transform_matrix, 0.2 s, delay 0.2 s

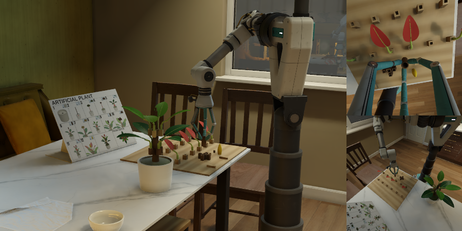R 224 -482 88, 0 0 -100, -97 -23 0, 18, tips 0 -14 199, 15 9 199, -14 7 199. Base. Camera 656 1736 698, -13 -97 -22, -99 13 1
matrix: 0.228 -0.974 0.001 0.224 -0.974 -0.228 -0.002 -0.482 0.002 -0.001 -1.000 0.088; gripper: 0.018; thumb: 0.000 -0.014 0.199; index: 0.015 0.009 0.199; middle: -0.014 0.007 0.199
base: 0.000 0.000 0.000

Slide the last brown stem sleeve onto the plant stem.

matrix: 0.314 -0.950 0.004 0.233 -0.950 -0.314 0.008 -0.429 -0.007 -0.006 -1.000 0.155; gripper: 0.003; thumb: 0.000 -0.009 0.198; index: 0.007 0.004 0.197; middle: -0.006 0.005 0.196
